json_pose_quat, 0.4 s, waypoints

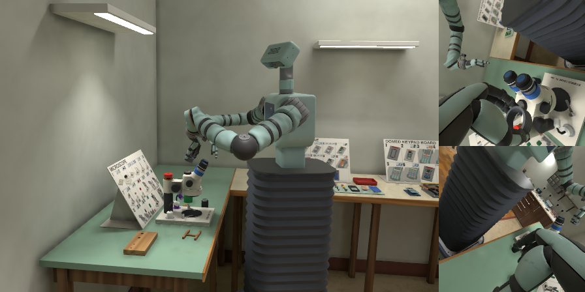R 305 -357 221, 0 0 -100, -17 99 0, 59, tips 12 -10 103, 12 88 104, 5 37 62. L 445 110 304, 39 -5 -92, 42 90 13, 32, tips 12 -15 105, 20 -59 105, 4 -60 106. Base. Camera 460 1665 631, -9 -98 -17, -100 9 2
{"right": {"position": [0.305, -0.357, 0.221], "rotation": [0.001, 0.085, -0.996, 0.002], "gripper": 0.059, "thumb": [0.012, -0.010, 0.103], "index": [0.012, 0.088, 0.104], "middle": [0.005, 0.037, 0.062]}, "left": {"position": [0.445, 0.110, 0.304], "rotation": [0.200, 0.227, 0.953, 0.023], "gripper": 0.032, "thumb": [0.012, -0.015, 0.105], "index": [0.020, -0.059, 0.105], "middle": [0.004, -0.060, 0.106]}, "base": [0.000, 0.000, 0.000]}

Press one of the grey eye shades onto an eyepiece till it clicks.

{"right": {"rotation": [0.000, 0.085, -0.996, 0.002], "middle": [0.005, 0.038, 0.063]}, "left": {"position": [0.367, 0.078, 0.316], "rotation": [0.241, 0.403, 0.880, 0.074], "gripper": 0.017, "thumb": [0.014, -0.049, 0.093], "index": [0.018, -0.042, 0.100], "middle": [0.004, -0.041, 0.098]}}
